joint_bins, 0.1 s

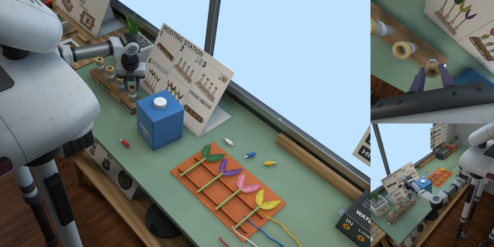R joints -88 86 92 106 98 87 113, 650 297 110, 5 5 -100, 76 -64 0, 34. Torso joints 667. Base. Camera -22 -692 1156, 49 48 -72, 75 -66 6

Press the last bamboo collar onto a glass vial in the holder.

128 127 130 128 129 127 128 1 128 128 128 128
